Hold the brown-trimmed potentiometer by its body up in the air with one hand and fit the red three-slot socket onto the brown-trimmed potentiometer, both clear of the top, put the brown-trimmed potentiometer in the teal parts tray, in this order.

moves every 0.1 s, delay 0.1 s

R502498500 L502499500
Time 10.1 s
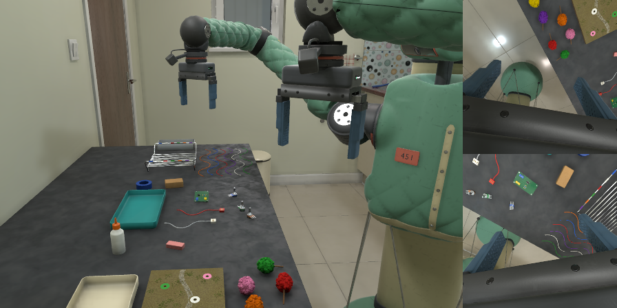C518 R473549522500600500421500562110e529500636 L534544386500600500421500562110e653508349

L500500503500501500500
R501498501500499500496 L498502507500502500493
R501499501500498500500 L494506516500504500500
R501499500500497500492 L490511525500507500493
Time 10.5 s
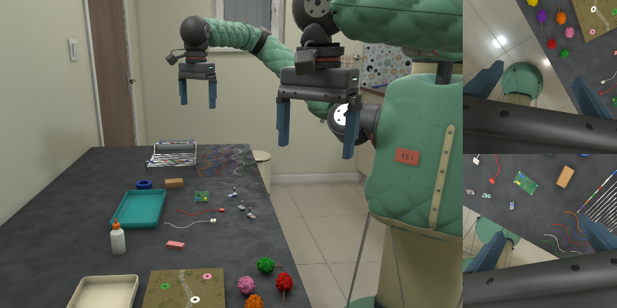C518 R473549522500600500421500561106e529500636 L532545389500600500423500564103e651509350

R502498500500495500500 L486516535500510500500
R502498500500493500493 L483519541500512501492e467508510
R502498501500492501500 L481520544500513501500e465507513
R502498501500491501493 L481520545500513500493
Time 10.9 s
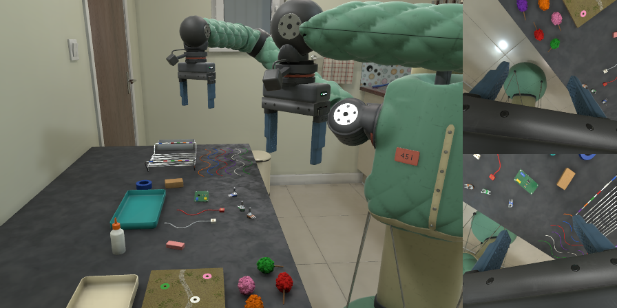C518 R473549522500600500415500553094e528502636 L525553405500600500435500576088e640511353

R502499500500490500500 L481522546500513500500
R501499499500490500493 L481521545500513500492
R501498500500489500500 L481521544500513500500
R502498500500489500493 L481521544501513501493e462512520
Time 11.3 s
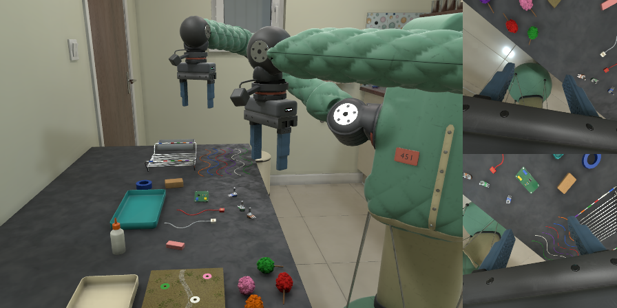C518 R473549522500600500408500540080e525506637 L516563425501600499451501587073e624516360

R502498500500490500500 L481521545501513501500
R502498500500490500492 L482520544500513501493
R502498500500489500500 L481521546500513500500
R502498500500489500493 L481521545500513500492
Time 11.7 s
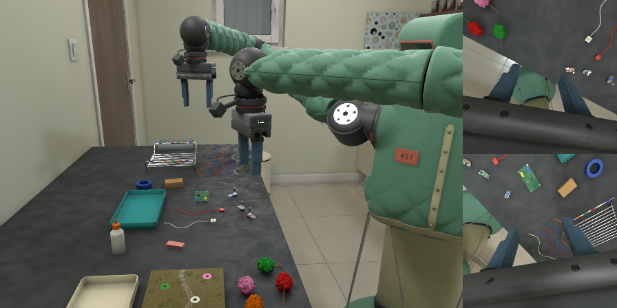C518 R473549522500600500403500525065e523510637 L507573444500600500469500595059e610520369

R502498500500489500500 L481521544500513501500
R502498500500489501493 L481521545500513501494e463515531
R502498500500490501500 L481521544500513500500e464515533
R502498501500490500495 L481522544500513500497e465517534
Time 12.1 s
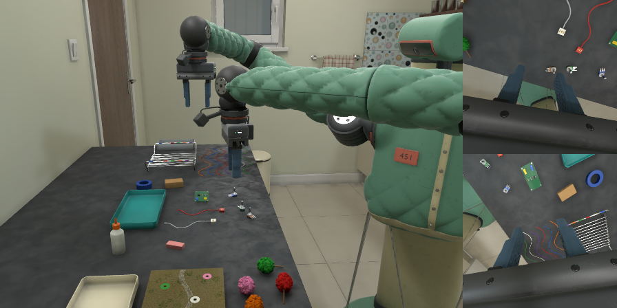C518 R473549522500600500400500509051e521513637 L499582463501600500487500599045e595525382

R502499500500491500500 L484525538500511501500e470520529
R502498500500492500497 L487529533500511501500e474523525
R502498500500493500500 L490531523501510501500e479522520
R502498500500495500500 L493532518501508500500e483523516
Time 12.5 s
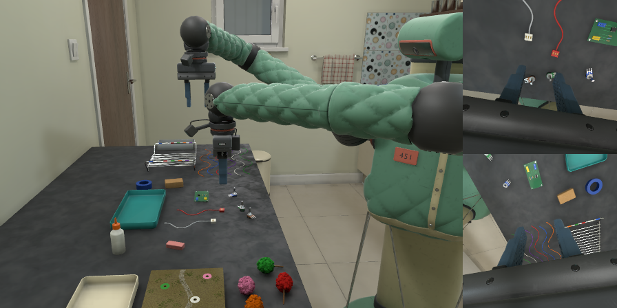C518 R473549522500600500400500497043e519515637 L492595477500600500503500600042e586533391

R502498500500496500500 L496525512500506500500
L498517508500504501500
L500508504500502501500
hold
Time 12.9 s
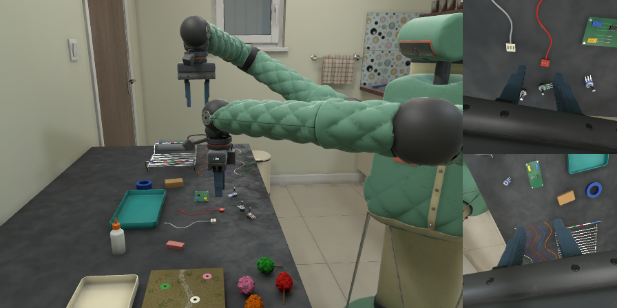C518 R473549522500600500400500494043e519516638 L491603481500600500510500600042e583537394

hold
L501498500
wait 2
R502497500 L502497500
R503497500
hold
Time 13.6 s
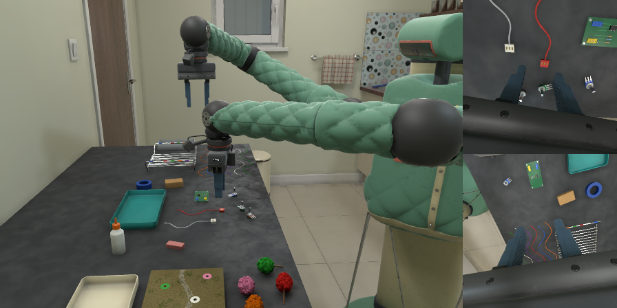C518 R473549522500600500400500494043e519516637 L491603481500600500510500600042e583537394

hold
hold
L501503502
L501509503500498500500
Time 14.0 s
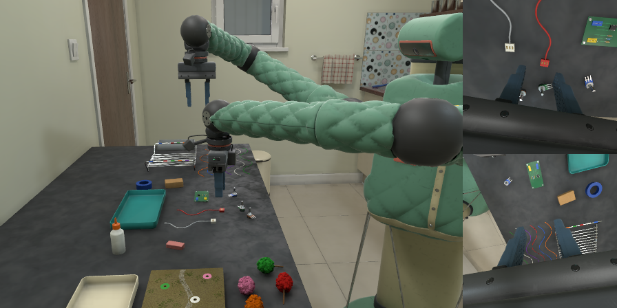C518 R473549522500600500400500494043e519516637 L491604481500600500510500600042e583538394

L501516505500497500500
L500522506500496500495
L500523505500497500500
L501519503500498500491
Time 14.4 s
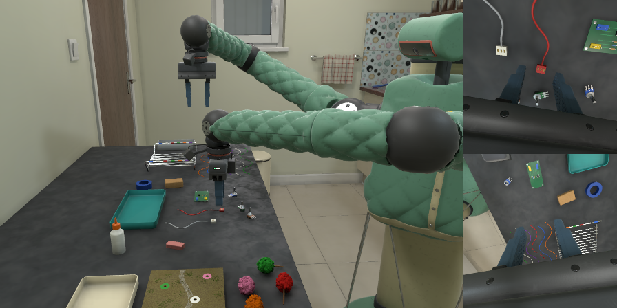C518 R473549522500600500400500494043e519516637 L490613483500600500505500600037e581542395

L501514502
L501511501
L501507500
L502504500
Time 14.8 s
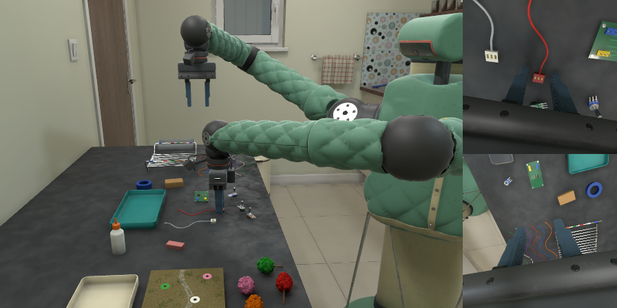C518 R473549522500600500400500494043e519516637 L490618483501600500504500600033e580545396

hold
hold
L502500500500500500467
hold
hold
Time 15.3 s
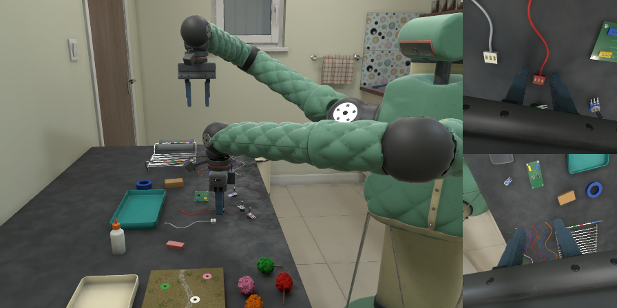C518 R473549522500600500400500494043e519516637 L490618483500600500504500600032e580545395

hold
hold
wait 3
R503500498500499500500 L501496500
R506503495500498500500 L501490500
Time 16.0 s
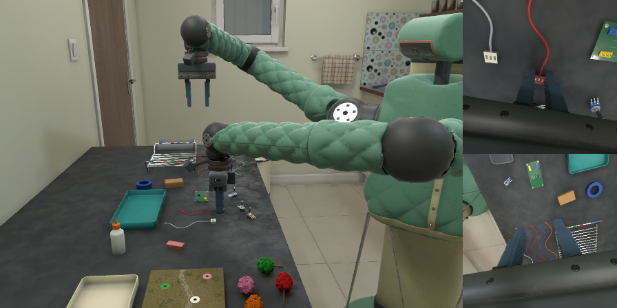C518 R473549522500600500400500493043e519516637 L490618483500600500504500600015e580545395

R509508490500497500500 L501480500
R513513485500495500500 L502472499
R518519480500494500500 L503467495502498501500
R521523476500493501500e479512487 L504465488504497502500
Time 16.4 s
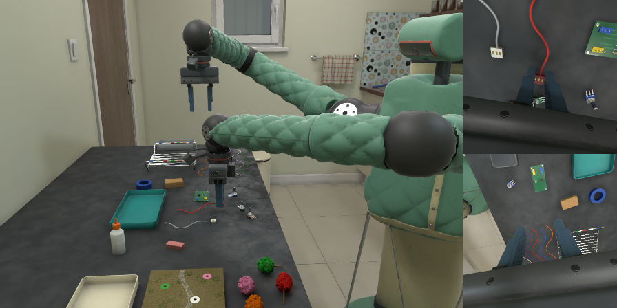C518 R477554517500600500401500488043e514519635 L490610483500600500504500600015e582540394

R522525473500492501500e476514484 L507465477507495503500
R523526471499492500500e473519481 L509466468510493505500
R523527471499492500500e472522480 L510469462513491505500
R523526472500492500500e473518479 L510470462513491504500
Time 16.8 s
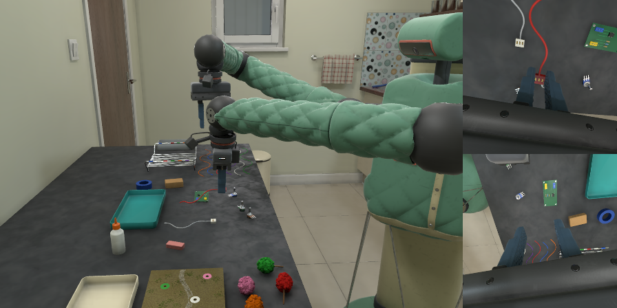C518 R486565505500600500403500477043e504525628 L493596472494599512496488599015e593539379

R522525475500492500500e477510478 L510471462513491504500
R521524476500492500500e489482479 L510471463513491504500
R522523475499492500500e501452474 L510471462514491503500
R523524473499492500500e500450469 L511470461514491503500
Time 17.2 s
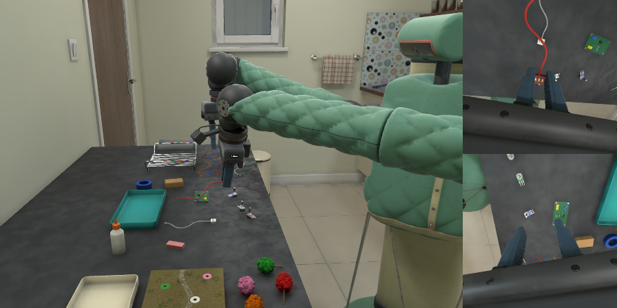C518 R494577495499600501406500466043e500516619 L496584456486595529484469594015e608543363

R523526472499492500500e490469464 L511469459514491503500
R521527473499492499500 L510469459515492503500
R519527477499493499500e481496465 L509469460515492502500
R517528479499494500500e481497465 L510468459515492501500
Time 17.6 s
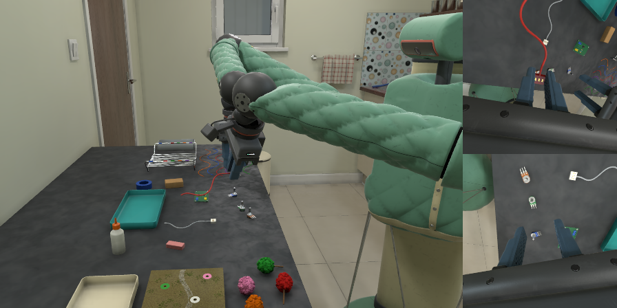C518 R503588483500600500411500455043e496506604 L500572438478586546474449582015e622550351

R515528482499495500500e484494465 L511467459516492501500
R513527486500496500500e487493467 L511468459516492501500
R510524490500497500500e489497472 L511471463514493501500
R507521492499497500500e490499477 L509474468512495501500
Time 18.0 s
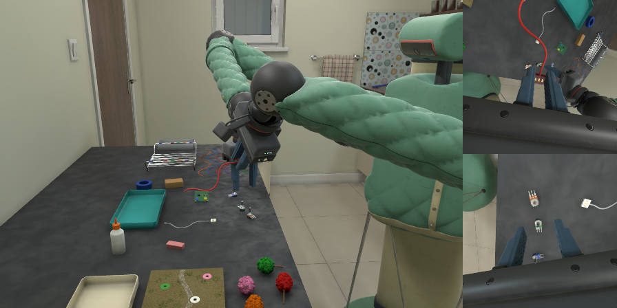C518 R509601476500600501414500449043e491503592 L504559421470573561466432565015e635556344

R504515495 L506480477509496500500
R503510498 L504487485506498500500
R503504499 L503493493503499500500
hold
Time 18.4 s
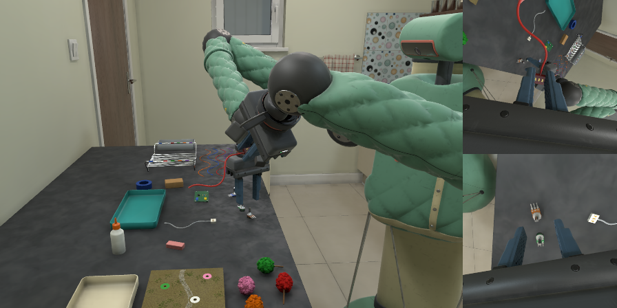C518 R510607474500600500415500447043e489503588 L506552412467566568463425555015e639558342

hold
hold
R502505501
R503511500501499500496 L502498500
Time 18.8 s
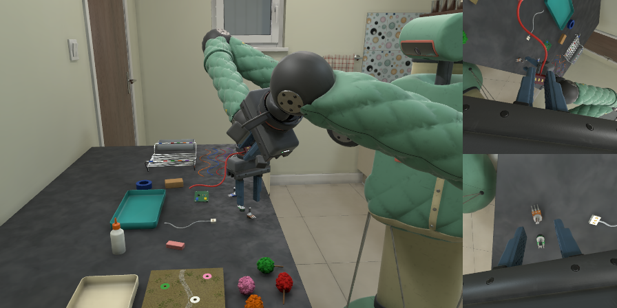C518 R510607473500600499415500447043e489503588 L506552411467565568463425554015e639558342

R503517500
R503518500500500500491
R503516501
R502512501
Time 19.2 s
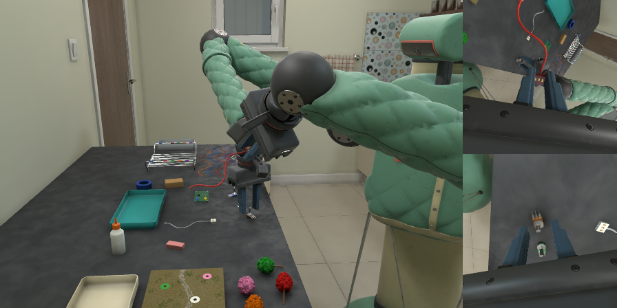C518 R511615473500600500415501447034e486504584 L506552411467565568463425554015e639558342

R501507500
R501504500
R501500500500500501500
hold
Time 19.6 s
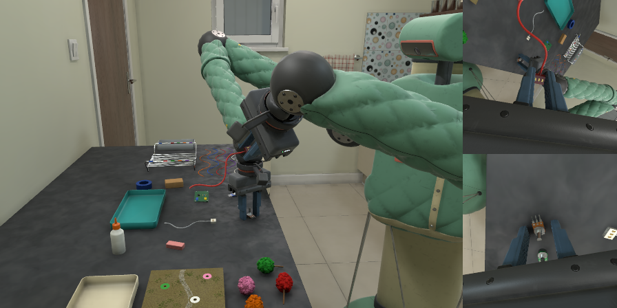C518 R511618473500600500416500447034e486504582 L506552411467565568463425554015e639558342

L501499501
R501499500500500500466
hold
hold
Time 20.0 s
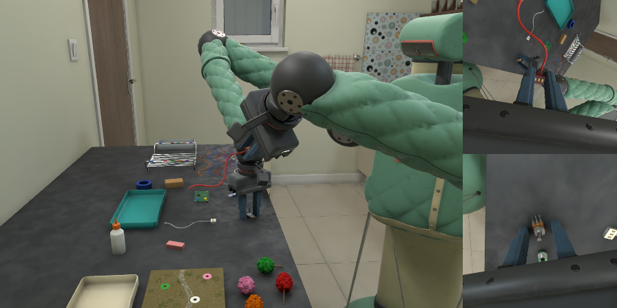C518 R511618473500600500416500446023e486504582 L506552411467566568463425555015e639558342

hold
hold
hold
R501492501 L502498500501500500500
R501484500 L502497500502499500500
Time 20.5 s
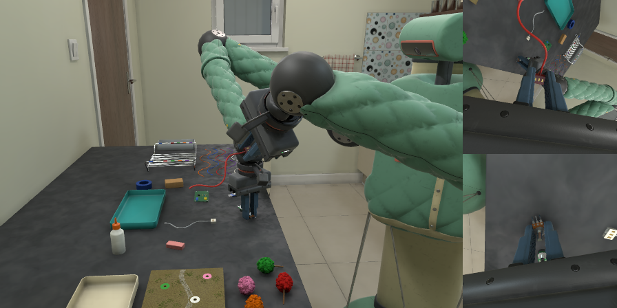C518 R511618473500600500416500446014e486504582 L506552411467565568463425554015e639559342

R502474499499502500500 L501497501504498500500
R502470497498505499500 L502497502505498501500
R502472494496509497500 L502497502507498500500
R502475491494514496500 L501497501508498500500e500513500
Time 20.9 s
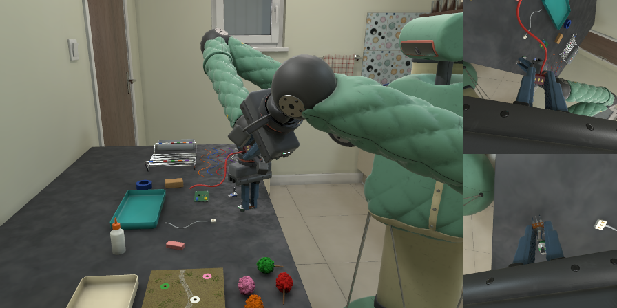C518 R511608472501600498413499451014e489503588 L506551412465561571462422549015e640562341

R502479488493517495500 L500497501508497500500
R502480488493517495500 L501496502508497500500
R502480488493517494500 L502496502508498500500
R502479487493518493500 L502497501508498500500
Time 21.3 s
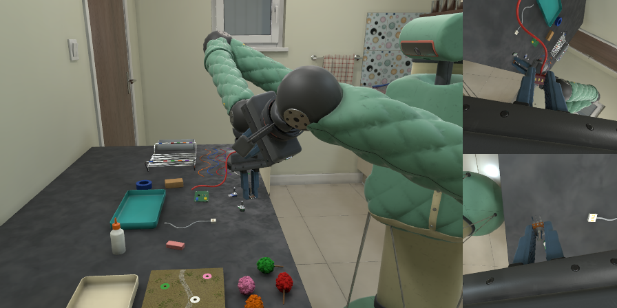C518 R512600468506599488404502472014e490505594 L506551412463553576460417538015e641566340

R502479487493517493500 L501496501508498499500
R503480488493516493500 L501496501508498499500
R503480488494517492500 L501497501508498500500
R502479488494517491500 L501497501509498500500
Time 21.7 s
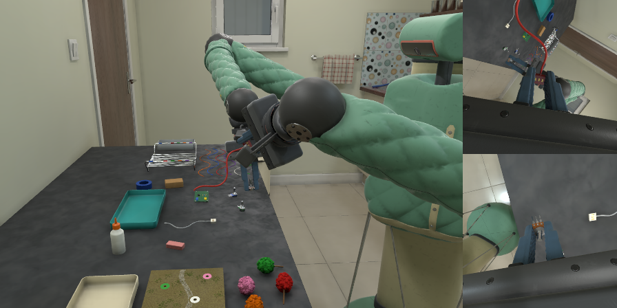C518 R512592462512596475401511497014e491507598 L506550413461544581458414527015e642572340

R502479488494517491500 L502496501509498499500
R502479488494516490500 L502496501508498499500
R502479488495516490500 L502496501508498500500
R502479488495516489500 L501497501508498499500
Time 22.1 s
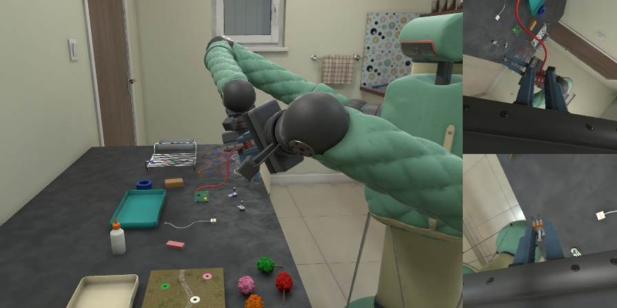C518 R512583457518592464405526519014e492509600 L506549413459535584456411515015e643577340

R503479488495515489500 L501496501509499499500
R503478488495515489500 L502495502508499499500
R502479488496515489500 L502497501508499499500
R502479488496515488500 L502496501508499500500
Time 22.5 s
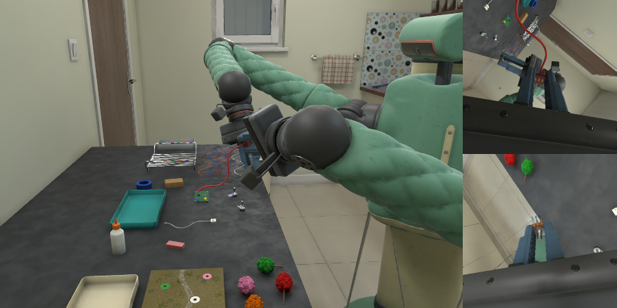C518 R513575452523586454417542537014e492510602 L506548413458525587454411503015e643583341

R503479488496514487500 L501496501508499500500
R502479489496514487500 L501496501509499499500
R502478489496514486500 L501496501509499499500e499513503
R503479488496513486500 L502497501508499499500e499513503
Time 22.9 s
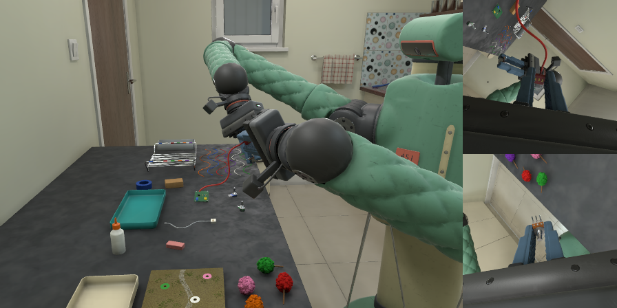C518 R513567446527578444436558550014e493510603 L506547413457515589453412492015e643588342

R503479488497513486500 L502496500508500499500
R502478488497513485500 L502497500509500499500
R502478489497512485500 L502495500509500499500
R502478489497511485500 L501496501508500499500
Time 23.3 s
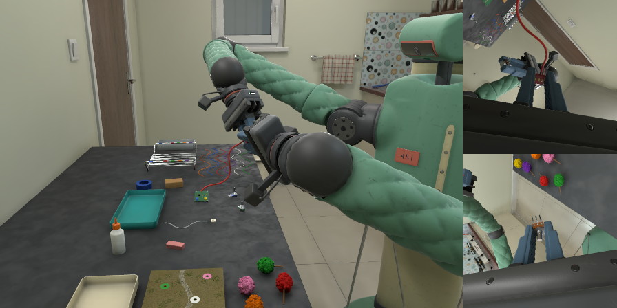C518 R513558441532569435461572557014e493510603 L506546413456505590451415481015e644594343

R503478489497511484500 L501496502508500499500
R502478488497511483500 L502496501508500499500
R502478488498511483500e491510493 L502496500509500499500
R502478489498510483500e489514493 L502496500509500500500
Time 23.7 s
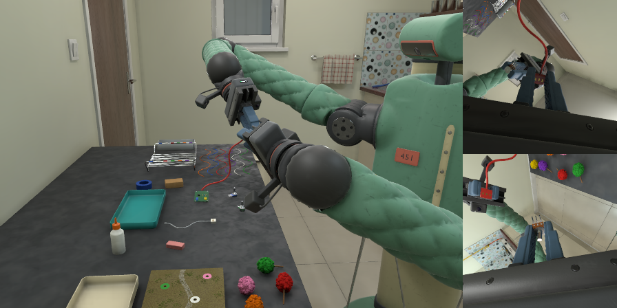C518 R514550436535559427488580559014e492511602 L506545414456495590450418471015e643600345

R502478489498509483500e487518493 L501497501508500499500
R503478489498509483500e488516492 L502495501508501499500
R503478489498508483500e488517491 L502496500508501499500
R502478489498508482500e488518490 L502497500509501500500
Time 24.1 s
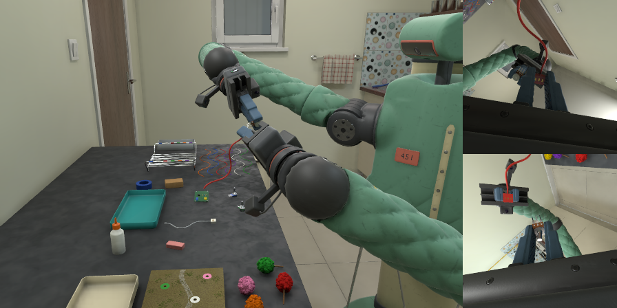C518 R514541431538547421517581557014e488517601 L506544414457485589448424462015e642606347

R502478490499507482500e488517490 L502496500508501500500
R502478490499507482500e489514490 L502496501508501499500
R502481490499506484500e490512489 L502494503507501499500
R502484490499505486500e490512488 L501494505507501499500
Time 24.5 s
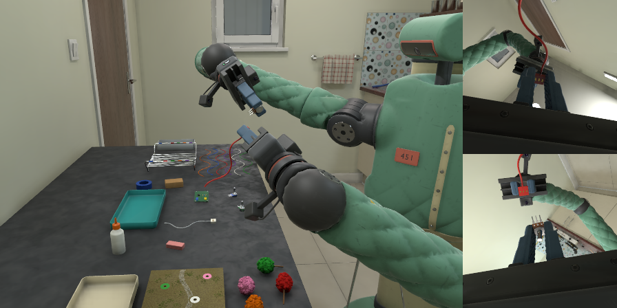C518 R514532426541535416546572552014e484523598 L506543414458474587447430453015e641612350

R501491491499503490500e491510489 L500492509505501500500
R500496492499502494500e492507489 L499490512503500500500
R500500494499501497500e493507490 L499490514
R501502496e494506491 L500490514
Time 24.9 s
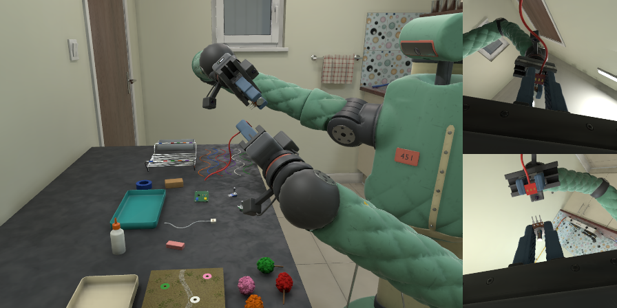C518 R513530423541530414555567550014e482526595 L505540419458470586446433450015e639613351

R501502497e495506492 L500493511
R501501498e495506493 L501494507
hold
hold
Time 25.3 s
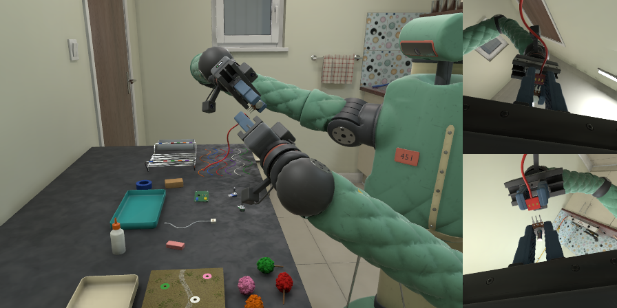C518 R513531422541529414555568549014e481527594 L505538422458470586446433450015e637612352

hold
hold
L501498501
hold
L502497502499500500500
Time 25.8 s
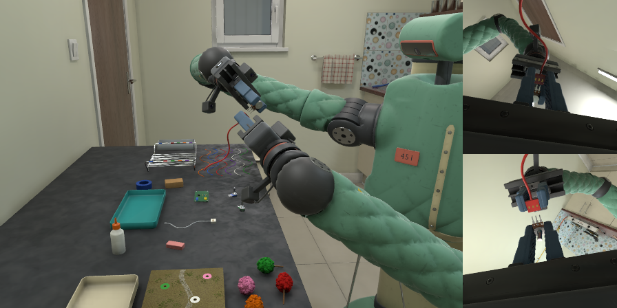C518 R513531422541529414555568549014e481527594 L505538422458470586446433450015e637612352

hold
L503497501499501500500
L502497501
hold
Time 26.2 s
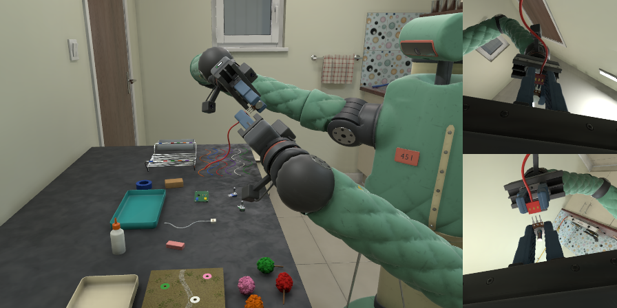C518 R513531422541529414555568549014e481527594 L505537422459471586445432451015e637611351

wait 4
L503498501
hold
hold
hold
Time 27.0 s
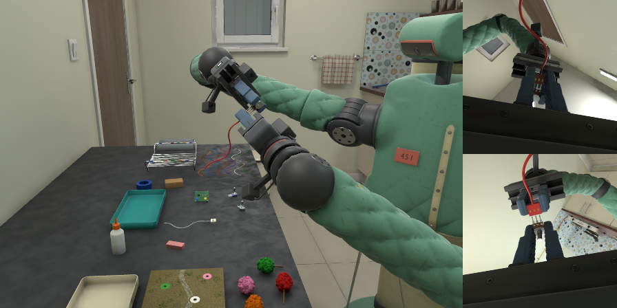C518 R513531422541529414555568549014e481527594 L505537423459471586445432451015e637611351

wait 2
L502498500
L502498500500499499500
L503497500
L504496500
L505495500
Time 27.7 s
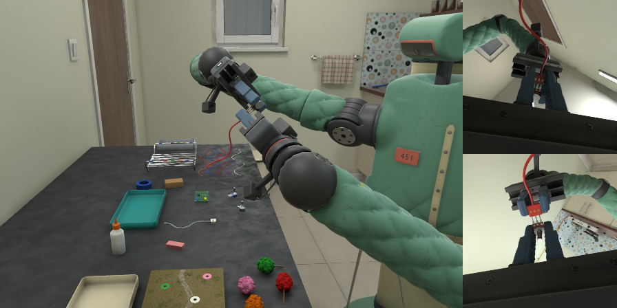C518 R513531422542529414555568549014e481527594 L506536422458472586445433451015e638610350

L505494501
L506494501
L506494501
L506494501
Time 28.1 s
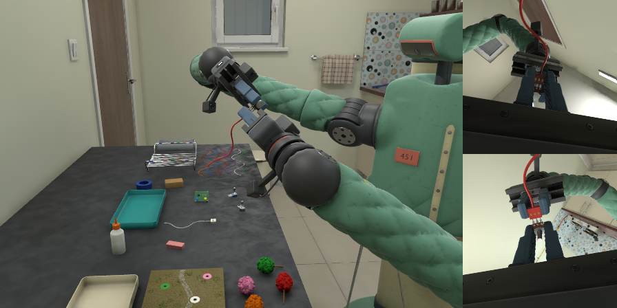C518 R514531422542529414555568549014e481528594 L507536423457472586445433451015e639609350

L506494501
L506494501501501501500
hold
L503496501
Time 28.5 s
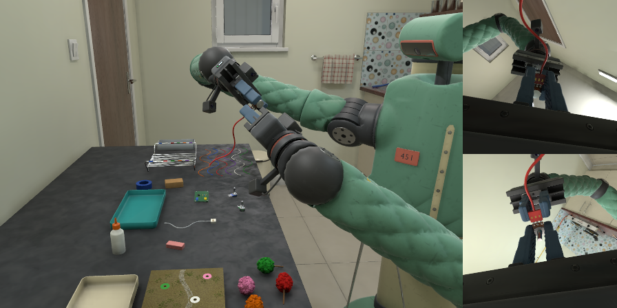C518 R514531422542529414555568549014e481528594 L507535423457472586445433450015e639609349

L502498500
L501499500
L500500500
L500500500
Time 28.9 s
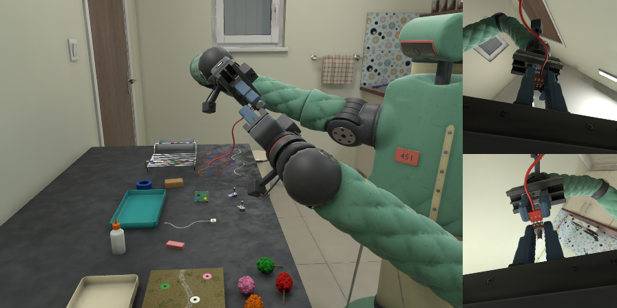C518 R513531421542529414555568549014e481528594 L507535423458471586445433450015e638610350

hold
hold
L501499500500500500535
hold
hold
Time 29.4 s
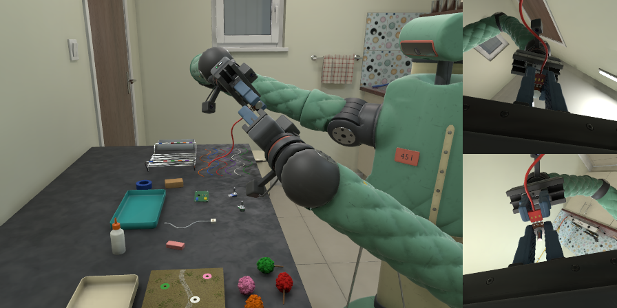C518 R513531421541529414555568549014e481527594 L507535423458471586445433450016e638610351

hold
hold
hold
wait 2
R502498501 L504500495
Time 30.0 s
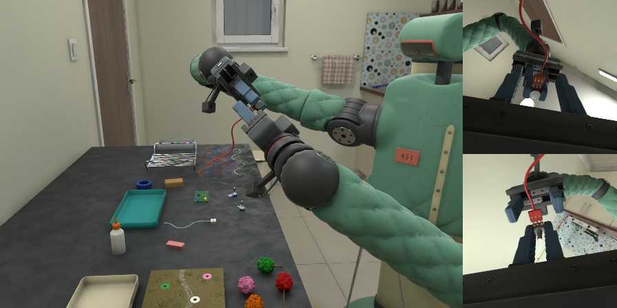C518 R513531422541529414555568549014e481527594 L506536423458471586445433450050e638610350

R501498502 L507502490
R499497505 L512504482499500500500
R497497507501500500500 L517505478496500499500e518495490
R493502510504500500500 L522504479492500496500e526479481
